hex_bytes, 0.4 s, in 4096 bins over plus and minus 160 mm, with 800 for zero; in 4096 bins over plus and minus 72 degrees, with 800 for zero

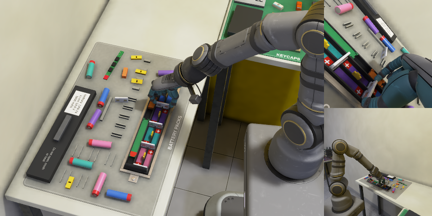R 16 1025 800, -1 100 0, -96 -1 27, 22, tips 12 16 104, 13 62 105, 5 37 53. Base. Camera 1049, 1 80 61, 100 -1 0

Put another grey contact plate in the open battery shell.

83695968F80A7C378D9DA7FC79C8007FD8638008007F3841800800800
